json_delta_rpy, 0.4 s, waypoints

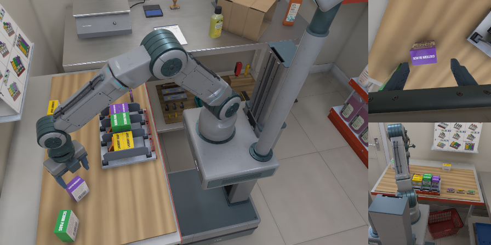R 594 150 131, 0 1 -100, -78 -63 -1, 76. Base. Camera 379 640 918, -18 -62 -77, -97 23 4

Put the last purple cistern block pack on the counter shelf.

{"arm": {"position": {"x": 10.9, "y": 7.3, "z": -12.8}, "rotation": {"roll": -0.5, "pitch": 0.1, "yaw": 2.2}}}
